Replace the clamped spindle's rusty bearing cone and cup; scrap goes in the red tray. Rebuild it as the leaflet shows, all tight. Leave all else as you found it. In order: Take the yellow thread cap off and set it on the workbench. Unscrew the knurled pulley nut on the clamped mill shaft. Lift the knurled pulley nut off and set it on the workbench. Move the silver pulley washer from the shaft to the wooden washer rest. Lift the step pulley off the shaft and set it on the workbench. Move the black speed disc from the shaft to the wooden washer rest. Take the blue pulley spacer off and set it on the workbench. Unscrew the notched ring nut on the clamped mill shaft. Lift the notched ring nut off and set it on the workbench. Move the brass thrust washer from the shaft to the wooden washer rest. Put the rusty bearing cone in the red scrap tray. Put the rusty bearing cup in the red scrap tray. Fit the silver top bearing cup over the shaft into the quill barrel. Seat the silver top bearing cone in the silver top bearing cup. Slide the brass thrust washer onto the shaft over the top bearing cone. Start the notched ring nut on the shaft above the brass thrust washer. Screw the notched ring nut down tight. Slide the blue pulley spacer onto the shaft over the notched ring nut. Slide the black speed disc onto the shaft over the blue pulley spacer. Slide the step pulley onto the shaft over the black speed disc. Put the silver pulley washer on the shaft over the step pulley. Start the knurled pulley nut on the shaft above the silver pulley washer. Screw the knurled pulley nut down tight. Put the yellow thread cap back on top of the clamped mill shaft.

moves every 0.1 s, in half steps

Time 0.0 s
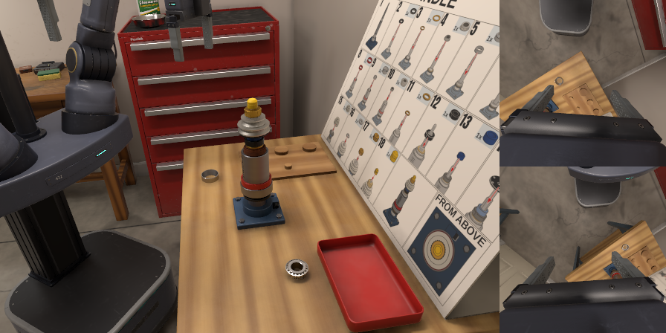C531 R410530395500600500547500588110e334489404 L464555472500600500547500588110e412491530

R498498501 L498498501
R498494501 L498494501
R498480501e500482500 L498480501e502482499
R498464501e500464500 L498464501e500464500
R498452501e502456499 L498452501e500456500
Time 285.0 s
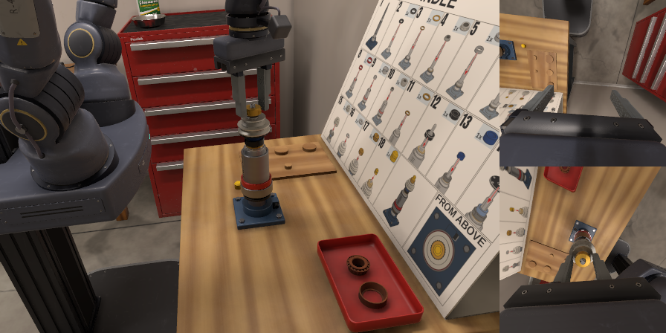C531 R497564402500600500425499434037e434477366 L493538505500600500486500599110e416474521

R498500501502392499500
R498500501502392499500
R498498501500392500500
R497498499500400500500
R497498499500438500500
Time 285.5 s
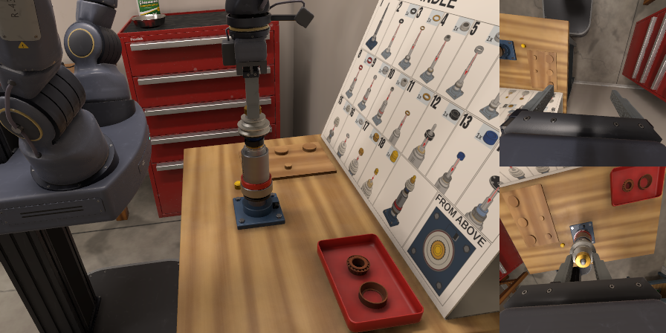C531 R497564402500600500503500400037e435478364 L493538505500600500486500599110e416474521

hold
hold
R498500501500500500463
hold
hold
hold
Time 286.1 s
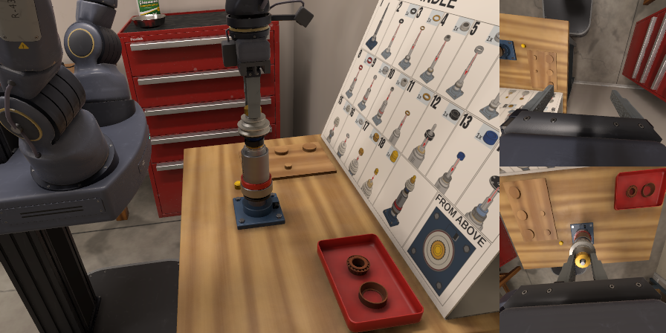C531 R497564402500600500513500401029e435478364 L493538505500600500486500599110e416474521

hold
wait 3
R498498501499544498500
R498498501499590498500
R498498501500606500500
R498498501500606500500
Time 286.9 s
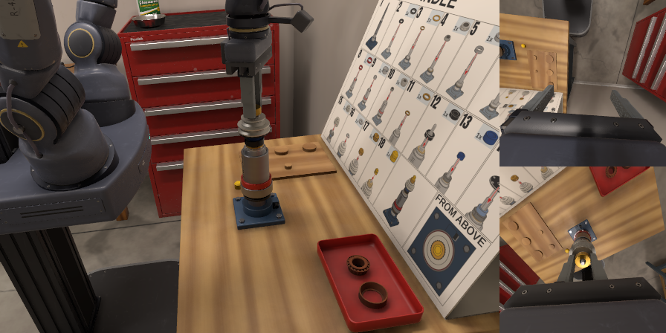C531 R497564402500600500462500408029e434477365 L493538505500600500486500599110e416474521

R498498501499608498500
R498498501499610498500
R498498501500606500500
R498498501500608500500
R498498501500608500500
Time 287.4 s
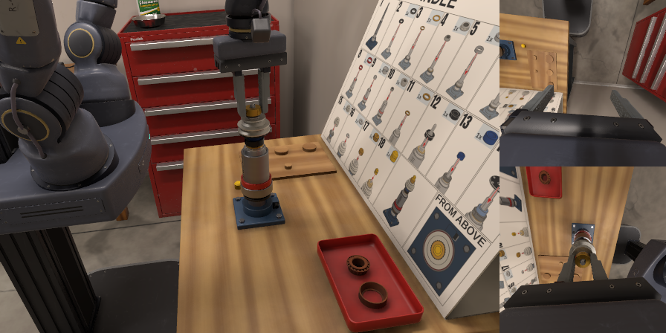C531 R497564402500600500402500482029e434476367 L493538505500600500486500599110e416474521

R498498501500610500500
R498498501500610500500
R498498501500608500500
R498498501500608500500
R498498501500608500500
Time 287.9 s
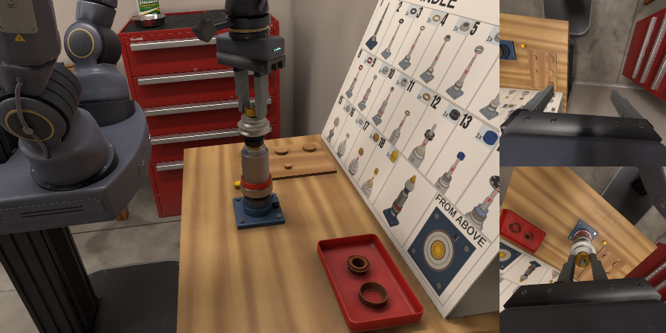C531 R497564402500600500432500574029e433475369 L493538505500600500486500599110e416474521

R498498501500608500500
R498498501500608500500
R498498501500608500500
R498498501500606500500
R498498501500608500500
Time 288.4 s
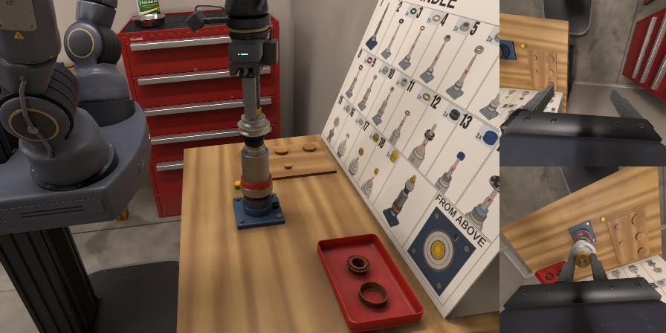C531 R497565402500600500526500596029e432474371 L493538505500600500486500599110e416474521

R498498501500608500500
R498498501500608500500
R498498501500608500500
R498498501500610500500
R498498501500608500500
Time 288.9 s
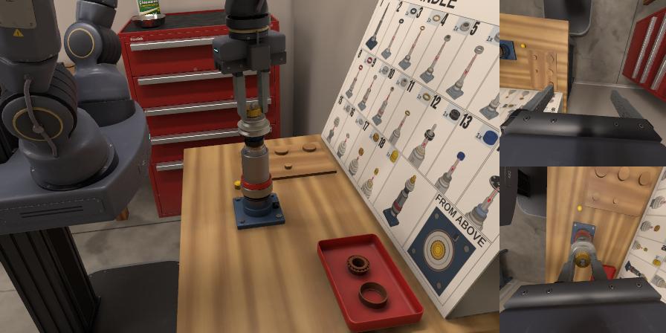C531 R497565402500600500596500529029e432474373 L493538505500600500486500599110e416474521

R498498501500606500500
R498498501500606500500e503500501
R498498501500606500500
R498498501500602500510
R498498501500562500508
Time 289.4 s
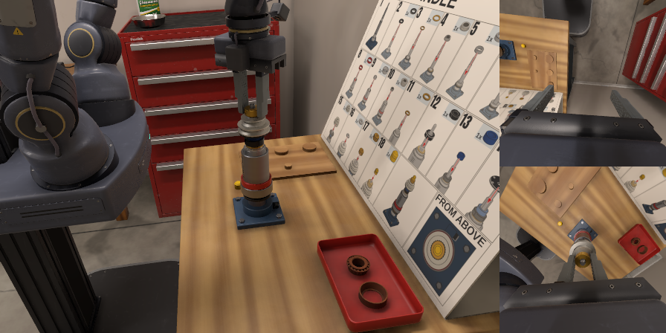C531 R497565402500600500583500444029e431473374 L493538505500600500486500599110e416474521

R498498501500526500500
R498498501500504500500
R497498499500492500500
R497498499500454500500
R497500499500414500500
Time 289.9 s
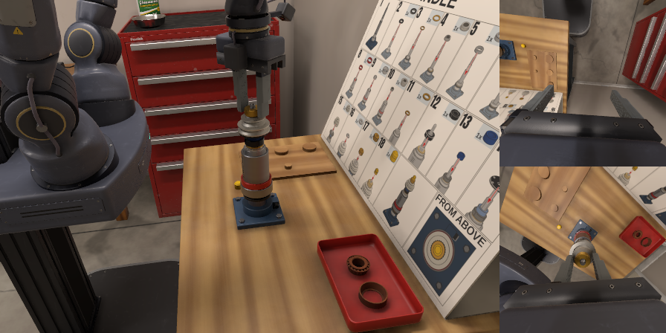C531 R497564402500600500580500440037e431473374 L493538505500600500486500599110e416474521

R498500501500396500500
R498498501500394500500
R497498499500394500500
R497498499500392500500
R498500501500392500500
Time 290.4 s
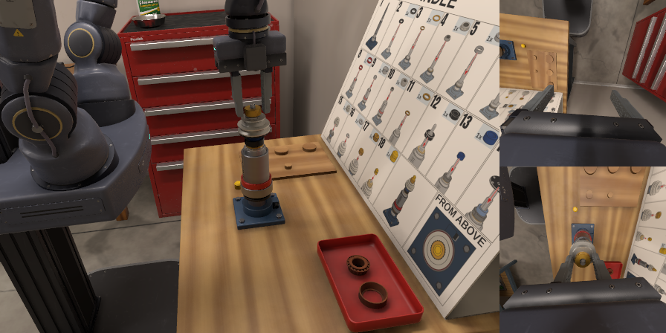C531 R497564402500600500595500533037e432474373 L493538505500600500486500599110e416474521

R498500501500392500500
R497498499500394500500
R497498499500390500500
R498498501500392500500
R498500501500394500500
